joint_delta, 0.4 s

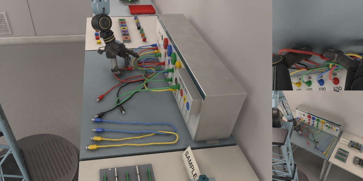R joints -17 80 -17 114 15 -25 -32, 586 -99 857, 27 -33 -90, 83 56 5, 22, tips 0 -24 158, 30 124 157, 0 22 160, -30 125 157. Torso joints 858. Camera 34 -1026 1566, 44 65 -62, 84 -54 3

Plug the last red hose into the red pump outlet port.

R492453492541494510498504t500498500i500498501m500502500r500500500
